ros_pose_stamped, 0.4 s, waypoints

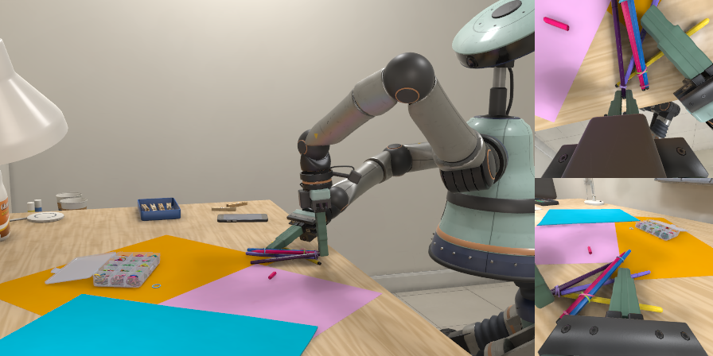R 430 365 21, 24 91 -34, 97 -26 -2, 0. L 317 345 31, -9 -6 -99, 56 -83 -1, 7. Camera -229 1531 417, 49 -85 -17, -87 -50 0
right_pose: {position: {x: 0.4304, y: 0.3654, z: 0.0209}, orientation: {x: -0.654, y: -0.495, z: -0.451, w: 0.353}}
right_gripper: {position: 0.0000}
left_pose: {position: {x: 0.3174, y: 0.3452, z: 0.0314}, orientation: {x: 0.955, y: 0.293, z: -0.052, w: 0.013}}
left_gripper: {position: 0.0070}

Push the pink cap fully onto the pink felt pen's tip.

right_pose: {position: {x: 0.4306, y: 0.3642, z: 0.0167}, orientation: {x: -0.657, y: -0.496, z: -0.447, w: 0.349}}
left_pose: {position: {x: 0.3177, y: 0.3454, z: 0.0312}, orientation: {x: 0.955, y: 0.293, z: -0.052, w: 0.013}}
left_gripper: {position: 0.0000}
